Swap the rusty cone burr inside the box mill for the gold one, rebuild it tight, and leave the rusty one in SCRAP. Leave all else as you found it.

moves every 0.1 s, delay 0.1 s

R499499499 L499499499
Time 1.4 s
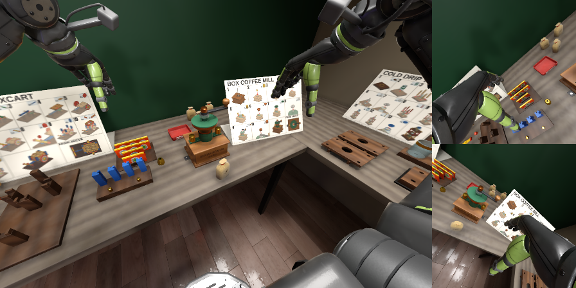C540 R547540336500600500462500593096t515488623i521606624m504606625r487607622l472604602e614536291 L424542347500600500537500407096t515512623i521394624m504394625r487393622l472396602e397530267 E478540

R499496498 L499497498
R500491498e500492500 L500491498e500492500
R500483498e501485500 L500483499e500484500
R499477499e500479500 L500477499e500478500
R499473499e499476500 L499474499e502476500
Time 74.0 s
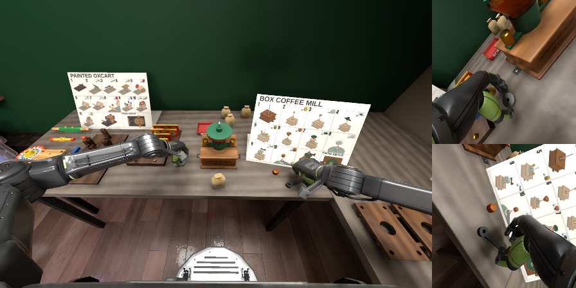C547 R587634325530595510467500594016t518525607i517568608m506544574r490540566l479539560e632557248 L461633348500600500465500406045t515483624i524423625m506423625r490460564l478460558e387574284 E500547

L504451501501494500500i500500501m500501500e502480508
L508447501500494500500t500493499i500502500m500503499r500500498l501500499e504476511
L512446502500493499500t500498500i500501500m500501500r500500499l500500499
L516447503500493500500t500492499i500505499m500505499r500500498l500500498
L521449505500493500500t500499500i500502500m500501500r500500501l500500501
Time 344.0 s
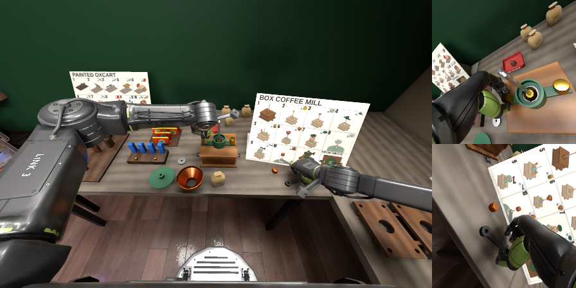C547 R586636327529595511467500594016t517525607i517569608m506544574r490540566l479539560e631556252 L489612361500600499518499402016t515469624i524437625m506438625r491460559l479460554e424551310 E500547

L499499499500554499500l500499498e469492487
L500499499500547499500r499499499
L500499499500538499500t500489496i499506498m500504498
Lt500496499i500502499m500502499r500501500l500500501
L500499499500498500500t500501500i500499500m500499500l500501501
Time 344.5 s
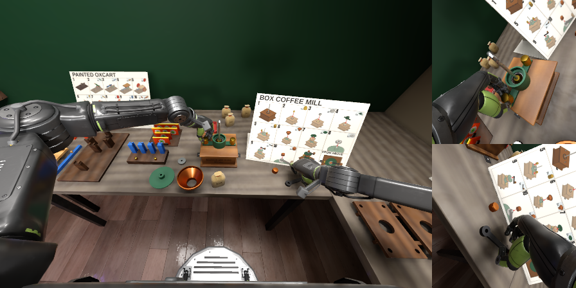C547 R587636327529595511467500594016t517525607i517569608m506544574r490540566l479539560e631556251 L489612361500600500438500422016t515469624i524437625m506438625r490459557l479459551e408549303 E500547

L500499499500478500500t500503500i500497500m500497500r501500501e504513503
L500499499500463500500t501504500i500496500m500496500
L499500499500452500500
L499499500501445500500i500498500m500497500
L499498500501441501500t500501500r499500503l500500502
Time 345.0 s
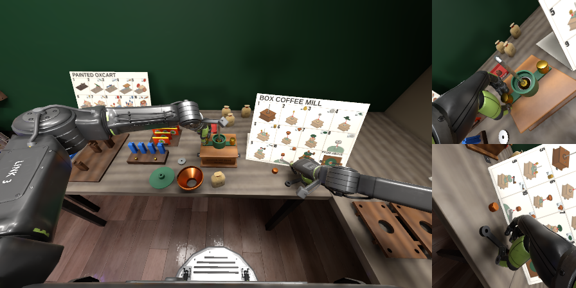C547 R587637327529595511467500594016t517525607i517569608m506544574r490540566l479539560e631556252 L489613360500600499491499400025t515473624i524433625m506434625r491460558l478460552e413553306 E500547

L499498500501441501500t500498500i499501500m500501500r499500508l500501506e552503515
L499499499500446501500t500496500i500504500m500504500l501501507
L498499498500454501500
L498499498500473501500t499497500i500504500m500504500
L499499499500495501500t499502500i500504500m500499500
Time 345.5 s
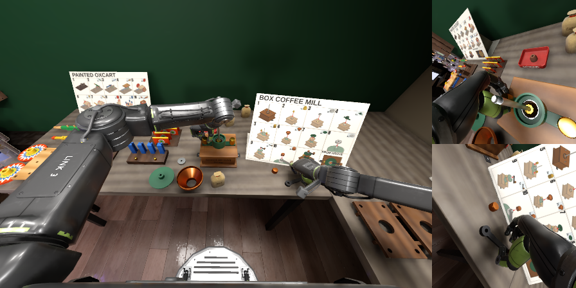C547 R586637327529595511467500594016t517525607i517569608m506544574r490540566l479539560e631556251 L489612360501600499576499435020t515471624i524436625m506435625r490460566l479461559e436556312 E500547

L498499499500518500500t500497500i499501500m500501500e486494499
L498499499500537500500t501490498i499503499m500504499r500500497l500500498
L498499499500550500500t502485496i499505498m500507498
L498499499500556500500t500485495i499507498m500507497r500500497l501500497e452496488
L498499499500558500500r500500497l501500497
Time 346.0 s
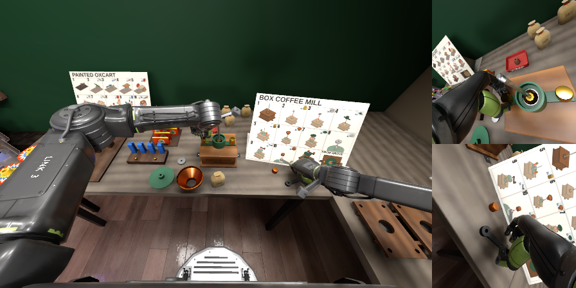C547 R586636327529595511467500594016t517525607i517569608m506544574r490540566l479539560e631556252 L489612361500600499529499404017t517469624i524437625m506437625r490460564l479461558e426554310 E500547

Re500500501 L499499499500557499500t499485495i499508498m500508497r500500497e461496485
L499499499500552499500r500500497l500500498e471494487
Re500503498 L499498500500545499500r500500497l500500498
L499498500500529499500t500492498i499504499m500504499r500500499l500500499
L499498500501508499500t501500500i500499500m499500500r500500501l500500501
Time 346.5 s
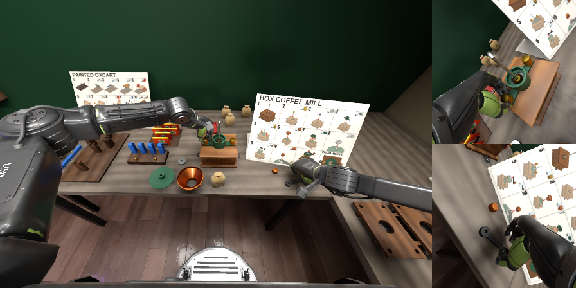C547 R587636327529595511467500594016t517525607i517569608m506544574r490540566l479539560e631556251 L489612360499600499440499420016t516469624i524438625m507437625r490460560l479461554e409552304 E500547

L499499500500487499500t500502500i500497500m500498500
L499499499500470500500t500503500i500495500m500496500
L499499499500458500500r500500501
L500499499501449500500
L500499499501443500500t500502500i500499500m500499500r500500502l500500502
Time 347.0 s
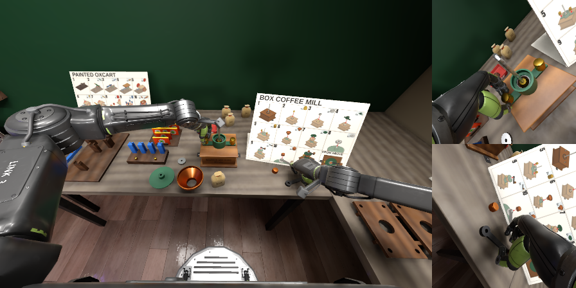C547 R587636327529595511467500594016t517525607i517569608m506544574r490540566l479539560e631556251 L489612361500600499481499402024t516472624i524433625m506433625r490460561l479461555e411552305 E500547

L500499500500441501500t499502500i500499500m500499500r500500502e549503515
L500498499500443501500t499495500i500504500m500505500r500500504l500500504
L499498498500450501500t499496500m500505500
L499499498500463501500t500496500i500504500m500505500e537505505
L499499499500484501500t500501500i500505500m500504500
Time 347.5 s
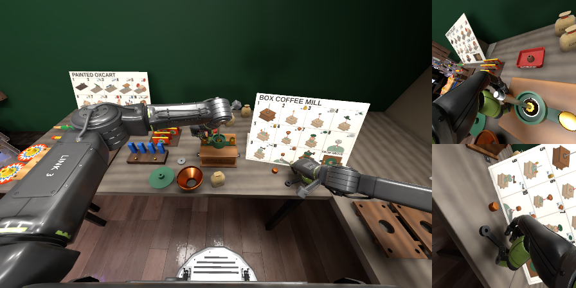C547 R586636327529595511467500594016t517525607i517569608m506544574r490540566l479539560e631556251 L489612361501600500572499431020t515471624i524436625m506436625r490460566l479461559e434555312 E500547

L499499499500507501500t501495499i500501500m500503499
L498499499500529500500t501488497i499504499m500505498r500500498l500500498
L499499499500545500500t501485496i499504498m499506497r500500497l501500497e461493494
L498499499500554500500t500487496m500505497
L498499499499557500500t500486496i499505498r500500497l501499497
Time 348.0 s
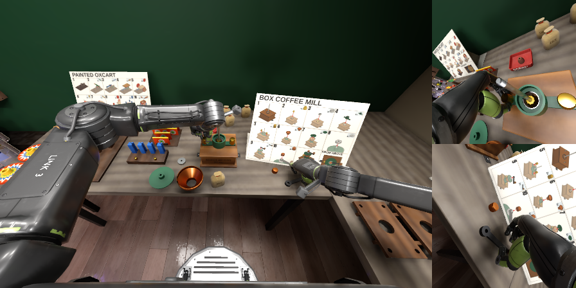C547 R586636327529595511467499594016t517525607i517569608m506544574r490540566l479539560e631556251 L489613361499600500529500404017t516470624i524437625m506438625r490460563l479461557e423554310 E500547

L499499499499556499500t500485495i499506498m500506497r500500497e458497485
L499499499500553499500i499507498m499507497l500500498e467493486
L499499499500548499500r500500497l500500498
L499499500500540499500t499488496i499506498m500506498
Lt500496499i500502499m500502499r500499500l500499500
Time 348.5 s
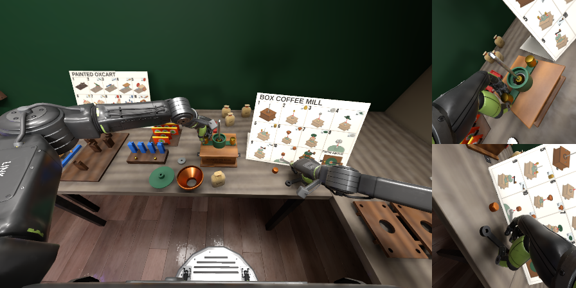C547 R587636327529595511466500594016t517525607i517569608m506544574r490540566l479539560e631556251 L489612360499600499446498416017t516469624i524437625m506437625r491460560l479460554e409551304 E500547

L499498500501500499500t500501500i500499500m501499500r500500502l500500501
L499499499500480499500t500503500i500497500m500497500
L499499499500464500500t500503500i500496500m500496500
L500499499500454500500
L500498500501446500500i500499500
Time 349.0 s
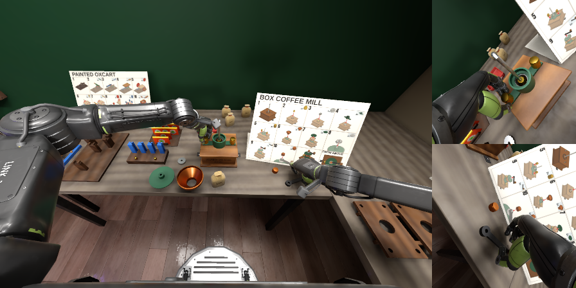C547 R587636327529595511467500594016t517525607i517569608m506544574r490540566l479539560e631556251 L489612360500600499470499405024t516473624i524433625m506434625r491460561l479460555e410552304 E500547

L500498500501442500500t500502500i500499500m500499500r500500502l500500502
L500499499500441501500t499500501i500499501m500500501r499500505l500501504e553502515
L499499498500446501500t499496501i500503501m500504501l500501505
L499499498500453501500
L499500498500468501500t500494500i500506500m500506500
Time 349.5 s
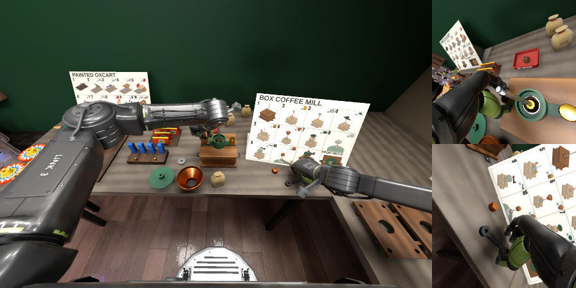C547 R586637327529595511467500594016t517525607i517569608m506544574r490540566l479539560e631556251 L488612361501600500566499425023t515472625i524433626m506435626r490460566l478461559e431554311 E500547

L499499498500486501500t500496499i500502499m500501499
Lt501492498i499503499m500503499r500500499l501500499
Lt502488496i499504498m500504497r500500497l501500497
Lt502486496i499505499m500505498
L499499500500503500500t502486496i499506499m500506498r500500497l501500497
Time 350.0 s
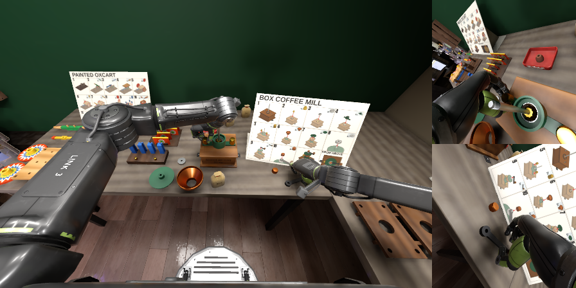C547 R586636327529595511467500594016t517525607i517569608m506544574r490540566l479539560e631556251 L489612360500600500580500440017t514469625i524437625m506438625r490460564l479461558e439556312 E500547

L499498500500507500500t502486496r500500497l501499497
L499498500500520500500t502484495i499507498m500506498e484493499
L499499500500537500500t502482494i499508497m500506497r500500497l500500498
L499499500500549499500m500506497r500499497l500500498
L499499500499555499500l500500498e454495489
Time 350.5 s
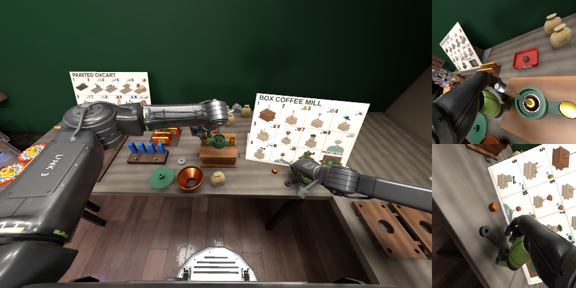C547 R586637327529595511467500594016t517525607i517569608m506544574r490540566l479539560e631556251 L488613361499600499550500413016t515469624i523437625m506439625r490460560l479461554e432554311 E500547

L500499500500557499500r500499498l500499498
L500499499500556499500e461498485
L500499499500552499500r500499498l500499499e472494488
L500498499500545499500
L500498499500533499500t501489497i499505499m500504499
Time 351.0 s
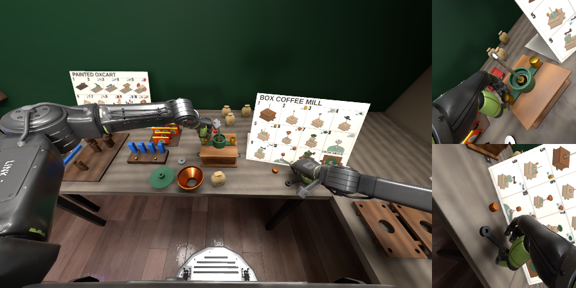C547 R587636327529595511467500594016t517525607i517569608m506544574r490540566l479539560e631557251 L489613361499600499454499411016t515469624i523437625m506438624r490459557l478459552e411552305 E500547

L500498499501513499500t500498500i500501500m500501500r500500501
L500498499501491499500t500502500i500498500m500498500r500501501
L500499498500472500500t500503500i500496500m500496500
L500499498500460500500t500504500i500495500m500496500
L500499499500450500500i500497500
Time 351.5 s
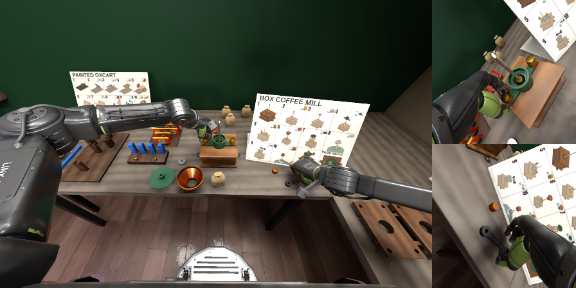C547 R587637327529595511467500594016t517525607i517569608m506544574r490540566l479539560e631556251 L489613360500600499460499408022t515472625i523434625m506435625r490460558l478459552e409552304 E500547

L499499500500443501500t500502500i500499500m500499500
L499499500501441501500i500501500e550501516
L499498500501442501500t500493499i500504500m500504500r500500508l501502508
L498498499501448501500t500493500i500504500
L498498498501458502500i500504500m500504500r500500507
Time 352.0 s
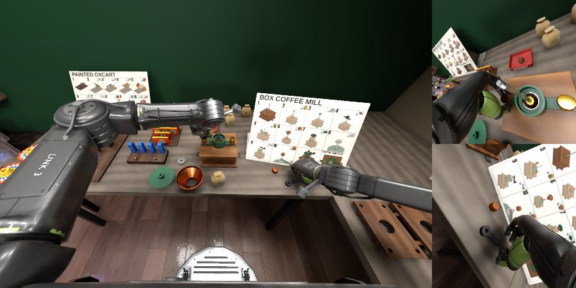C547 R586636327529595511467500594016t517525607i517569608m506544574r490540566l479539560e631556251 L489612361501600499557499418022t515471624i524434625m506435625r490460562l479461556e429553311 E500547

Lt501501500i500504500m500499500
L499499499500501501500t502496498i500501499m500502499
L498499499500524500500t502489497i499504499m500505498r500500498l500500498e480494498
L498499499500542500500t502484495i499506498m500507497r500500497
L498499500500552499500t501488497i499505499m500505499l501500497e455493491
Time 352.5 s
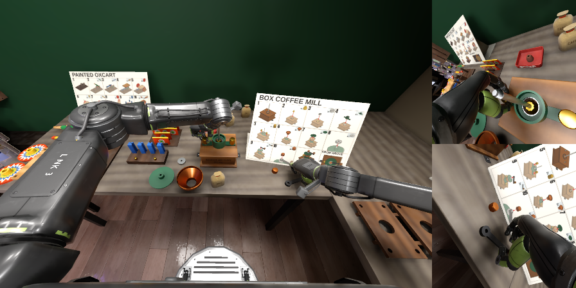C547 R586636327529595511467500594016t517525607i517569608m506544574r490540566l479539560e631556251 L489613360500600499559500419017t516469624i524436625m506437625r490460565l479461559e434554312 E500547

L499499500500556499500t500487496i499506498m500505498r500500497l501499497
L499499500500556499500t500485496i499507498r500500497
L499499499500555499500t500484495m500506498r500500497l500500498e465497486
L499499499500549499500i499507498r500500497l500500498
Re501499501 L500499499501542499500t500486496e485498493
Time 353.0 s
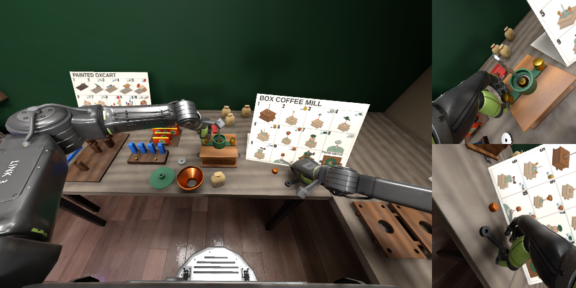C547 R587637327529595511467500594016t517525607i517569608m506544574r490540566l479539560e631557251 L489613360499600499462499407016t515468624i524436625m506437625r490460561l479461555e412552305 E500547

L500498500501525499500t500494498i500503499m500503499r500500499
L500498500500504499500t500501500i500499500m500499500r500500502l500500501
L500499499500483500500t500502500i500497500m500497500r500500502e504501502
L500499499500467500500t500504500i500495500m500495500
L499499499500455500500
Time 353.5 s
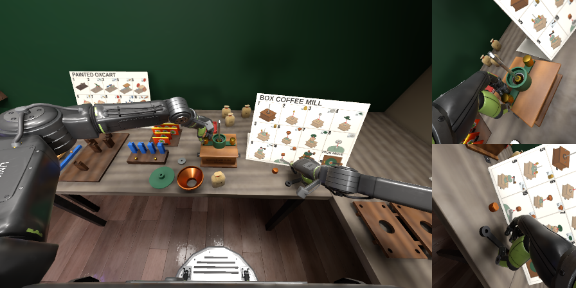C547 R587636327529595511467500594016t517525607i517569608m506544574r490540566l479539560e631556251 L489612360500600499451499413021t515471624i524434625m506435625r491460561l479460555e409551304 E500547

L499498500501447500500i500499500
L500499500501442501500t500502500m500499500r500500502l500500502
L499498500501440501500i500500501m500499500r500500503e551502515
L499498499501444501500t500495500i500504500m500504500r499500505l500501504
L499499499500451501500t500495500i500505500
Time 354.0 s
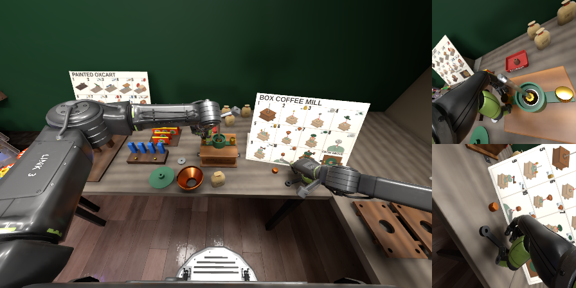C547 R586636327529595511467500594016t517525607i517569608m506544574r490540566l479539560e631556251 L489612361501600500548499412027t515474624i524432626m506432625r491460563l479461557e426552310 E500547

L499499498500466501500i500506500m500505500e533505504
L498499498500488501500i500505500m499500500
L498499499500511501500t501495499i499502499m500502499r500499499
L498499499500533500500t501489497i499504498m500505498r500500497l501499498
L498499499500547500500t501484495i499506497m500507497e459491493
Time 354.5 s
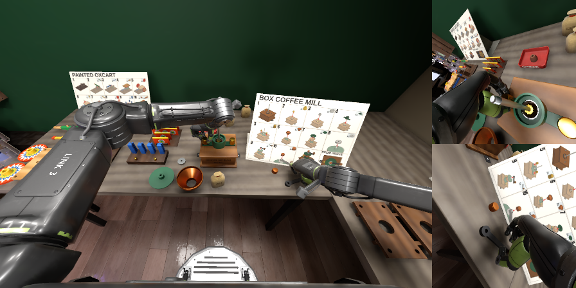C547 R586637327529595511467500594016t517525607i517569608m506544574r490540566l479539560e631556251 L489613361500600499567500426018t515470624i524437625m506435625r490460566l479461559e436554312 E500547

L498499499500555500500r500500497l501499497
L498498499500557499500t500484495i499507498m500507497r500500497
L499498499500556499500t499485495r500500497l500500498e458500485
L499498500500553499500r500500497l500500498e469494487
Re500501499 L499498500500546499500l500500498
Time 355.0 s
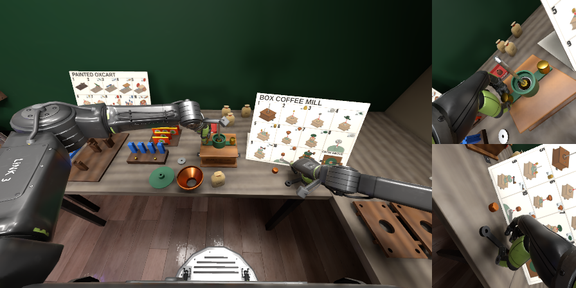C547 R586636327529595511467500594016t517525607i517569608m506544574r490540566l479539560e631556251 L489613360499600499473499404016t516468624i524438625m506436625r490460561l479460555e414552306 E500547

L499498500501536499500t499490497i499505499m500506498
L499498500501517499500t500497500i500501500m500502500r500500501l500500501
L499498500500496499500t500501500i500498500m500499500
L499499499500476500500t500503500i500496500m500496500
L499499499500462500500i500496500
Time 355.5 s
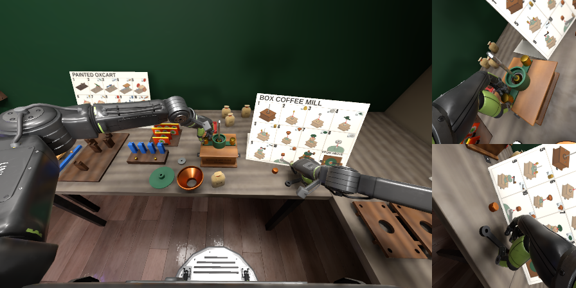C547 R587636327529595511467500594016t517525607i517569608m506544574r490540566l479539560e631556251 L489612361500600499445499417019t516470624i524436625m507435625r490460561l478460555e408551303 E500547

L500498499501452500500m500497500
L500498500501445500500t500502500m500499500r500500501
L500499500501442500500l501500501e545502515
L499499499500442501500t499497500i500503500m500503500r500500505l501501505
L499499498500447501500t499496500i500504500m500504500e549506510
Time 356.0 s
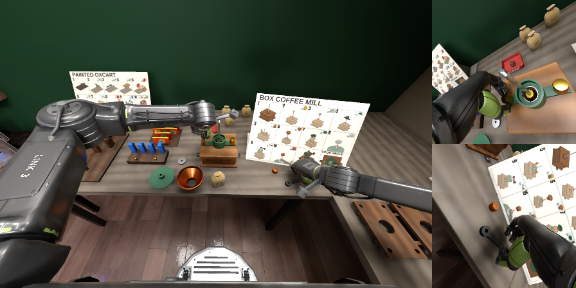C547 R587636327529595511467500594016t517525607i517569608m506544574r490540566l479539560e631556251 L489612361501600500537500407025t516473624i524433625m507432625r490460562l479460556e423551309 E500547

L500499498500455501500t499500500i500504500
L499499498500472501500i500504500m500504500
Lm500504500
Lt501495499i499501499m500501499l500500499
L499500498499500500500t501488497i499504498m499503498r500500498l500500498
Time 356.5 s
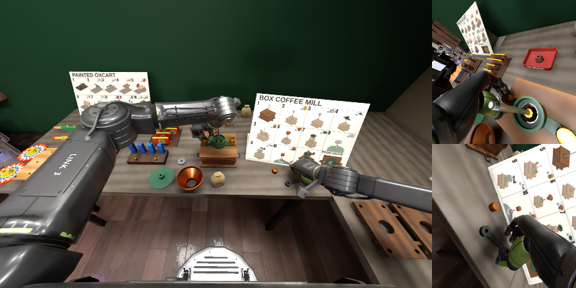C547 R586637327529595511467500594016t517525607i517569608m506544574r490540566l479539560e631556251 L488612361500600500580500440020t515472624i524438625m507437625r490460566l479461560e439554312 E500547

Lt502482495i498507498m499506497r500500497l501500497
L499499499500500500500i498508498r500500497
Li498509497m500507497r500500497l501499497
L498499499500503500500t501484495i498510497r500500497
L498499499500508500500r500500497l500500498
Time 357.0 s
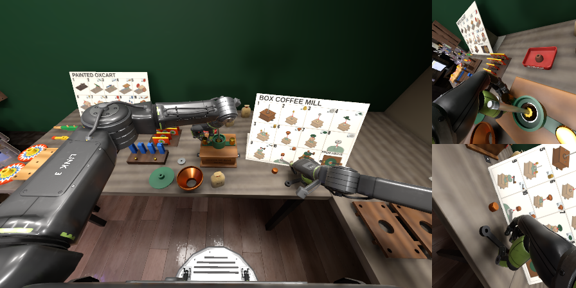C547 R586637327529595511467500594016t517525607i517569608m506544574r490540566l479539560e631556251 L489613360500600499579500439016t515469624i524438625m506438624r490460562l479461556e439555312 E500547

L498499499500523499500r500500497l500500498e480493498
L498499499500540499500
L498499499500551500500m500506498r500499497l500499498
L498499499500556500500e453495488
L499499499500556499500
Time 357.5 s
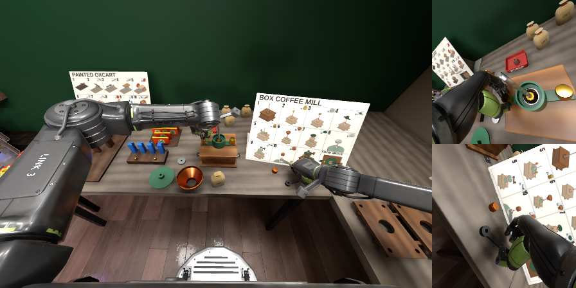C547 R586636327529595511467499594016t517525607i517569608m506544574r490540566l479539560e631556251 L488612361499600499527500404016t515469624i523438625m506438624r490460558l479460553e425552310 E500547

L499500499499553499500r500499499l500499499e464496486
L499499499500549500500
L499499499500544499500e483500492
L499499499500531499500t500491497i499506498m500504499
L499499499500510499500t500499500i500501500m500501500
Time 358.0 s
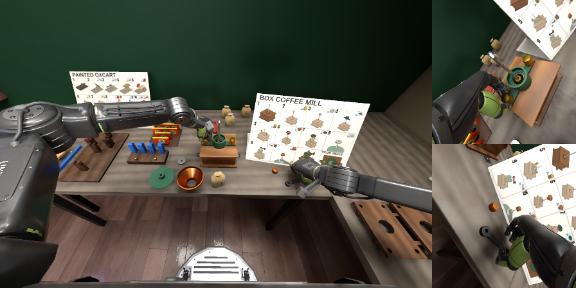C547 R587637327529595511467500594016t517525607i517569608m506544574r490540566l479539560e631557251 L489613361499600499441499419016t515469624i523438625m506438624r490459557l478459552e409550304 E500547

L499499499500489499500t500502500i500498500m500498500
L499500499500471500500t500504500i500496500m500496500
L499500499500459500500
L499499499500450500500
L500498499501444500500i500498500m500499500r500501502l500501502
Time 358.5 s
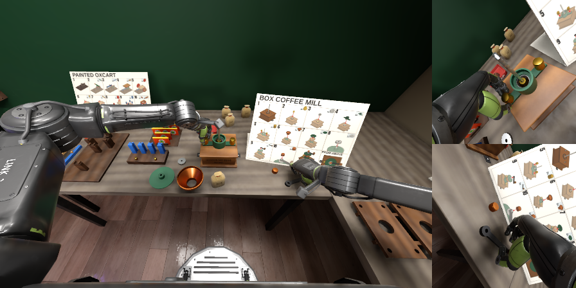C547 R587637327529595511467500594016t517525607i517569608m506544574r490540566l479539560e631556251 L488613360500600499479499402024t515473624i524434625m506434624r490459557l478459552e411550305 E500547

L500498500501442501500t500502500m500499500r500502503e548501515
L500498500500443501500t500496501i500504500m501503501r500501509l501502508
L500498499500449501500t500496501
L499499498500461501500m500504500
Lt501498500i499500500m500501500l500500501
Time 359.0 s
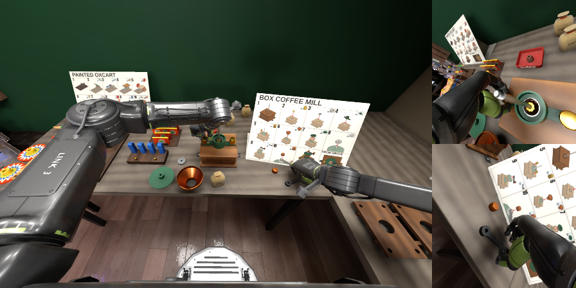C547 R586636327529595511467500594016t517525607i517569608m506544574r490540566l479539560e631556251 L488612361500600500571500430020t514472625i524436625m507436625r491460566l479461559e434553312 E500547

L499499499500504500500t501493498i500502499m500503499r500500499l500500499
L499499499500527500500t502485495i499506498m500506497r500500497l500500497e477492497
L499499499500544500500t502483494i499508498m500507497
L498499499500553500500t500486495i499506498r500500497l501500497
L498498500499557499500t500485495i499507498r500500497l501499497e453494487
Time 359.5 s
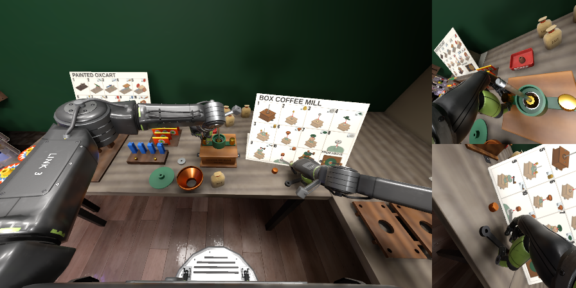C547 R586637327529595511467500594016t517525607i517569608m506544574r490540566l479539560e631556251 L488613361499600500541500409017t516469624i523437625m506437625r491460563l479461557e429552311 E500547

L499498500499558499500t499483495i499508498m499507497
L499498499500556499500t499482494m499508497r500500497l500500498e466493486
L499498499501550499500r499500497l500500498
L499498499501541499500t500486496i499507498m500506498r500500498
Lt500495499i500503499m500503499r500500501l500499500
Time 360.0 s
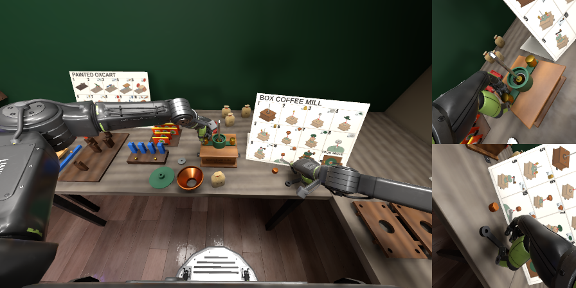C547 R587636327529595511467500594016t517525607i517569608m506544574r490540566l479539560e631556251 L489613360499600499446499416016t515469624i524437625m506437625r490460559l479460553e410549304 E500547

L499498500500500499500t500501500i500499500m500499500l500500501
L499499499500480500500t500503500i500497500m500497500e504502502
L500499499500465500500t500504500i500495500m500496500
L500499499500454500500
L499498500500446500500
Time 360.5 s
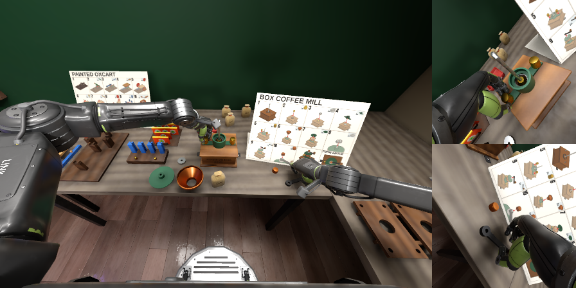C547 R587636327529595511467500594016t517525607i517569608m506544574r490540566l479539560e631556251 L488612361500600499470499405024t516472624i524433625m506433625r491460560l479460554e410550305 E500547

L500499500501442500500t500502500m500499500r500500502l500500502e546500516
L500499499501441501500t499499500m501500500r499500506l500501506
L500499498500446501500t499495500i500504500m501504500e551504511
L499500498500454500500m500504500l500500503
L499499498500471501500t501500500i500504500m500504500
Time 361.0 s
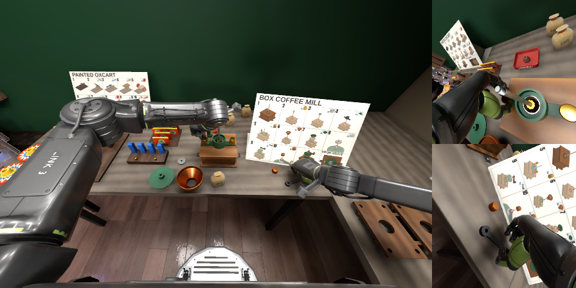C547 R586637327529595511467500594016t517525607i517569608m506544574r490540566l479539560e631556251 L488612361500600500566500425023t514472624i524434625m507434625r490460566l479461560e432551311 E500547

L499499498499493501500t501501500i500504500m500504500
L498499499499516500500t501495499i499501500m500501500
L498499499500536499500t501487497i499504499m500504498r500499498l501500498e469491496
L499499499500549499500t502480494i498507498m499507497r500500497
L499499499500556500500t502480494i499508497m499507497l501500497
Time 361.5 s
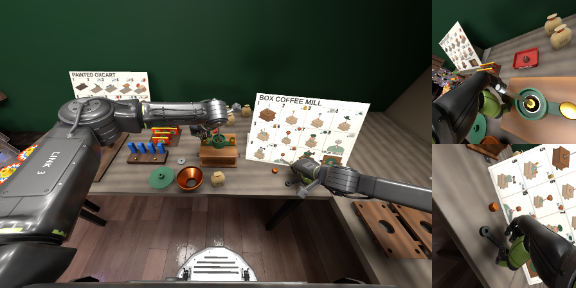C547 R586636327529595511467500594016t517525607i517569608m506544574r490540566l479539560e631556251 L488612360500600499550500414017t515470624i524437625m506438625r490460565l479461559e432551311 E500547

L499499500500558500500t501481494i499510497m499508497r500500497e455497486
L500499499500558499500m500507497r500500497l501500497e461493485
L500499499500553499500r500500497
L500499499500545499500r500500497l500500498
L500499499500531499500t500490497i499506498m500504498r500500499
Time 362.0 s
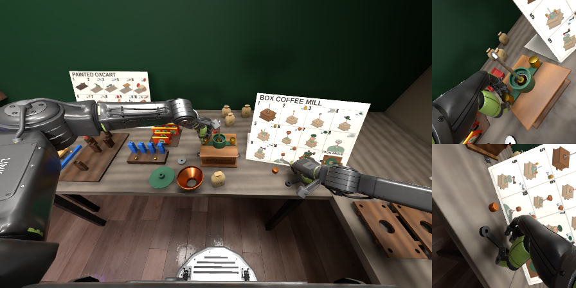C547 R587636327529595511467500594016t517525607i517569608m506544574r490540566l479539560e631556251 L489612361499600499452499412015t515468624i524437625m506439624r490460561l479461555e411549304 E500547

L500499499500510499500t500499500i500501500m500501500r500500501l500500501
L500499499500490499500t500502500i500498500m500498500
L500499498500472500500t500503500i500495500m500496500e506511504
L499499499500459500500t501503500i500495500m500496500
L499499500500449500500i500497500
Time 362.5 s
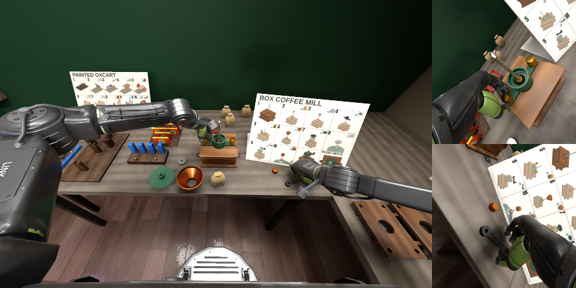C547 R587637327529595511467500594016t517525607i517569608m506544574r490540566l479539560e631557251 L489613360500600499461499408022t515472624i524433625m506435625r490460561l479461555e409552304 E500547

L499499500501443501500e542501516
L499498500501440501500t500502500m500498500r500500502l500500502
L499498499501442501500t500494500i500505500m500504501r500499505l500500504e551503512
L499498499501449501500t500495500
L498498499501459501500t500495500i500505500
